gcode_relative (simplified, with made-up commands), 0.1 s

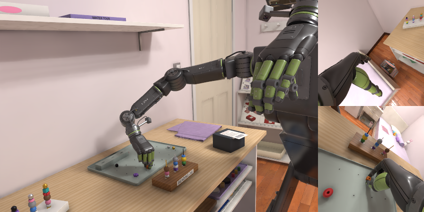R 473 -384 24, 0 0 -100, -13 99 0, 2, tips 15 34 125, 16 58 126, 6 44 68, -10 40 60, -21 39 55. L 509 227 403, 0 0 -100, -100 0 0, 96, tips 15 12 123, 21 -106 124, 4 -106 125, -13 -107 122, -28 -104 102. Base. Camera 933 502 511, -51 -83 -22, -84 53 -7

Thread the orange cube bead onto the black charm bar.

T1 G91 G1 X0.0 Y0.0 Z3.0 A0.0 B0.0 C0.0 S0.5
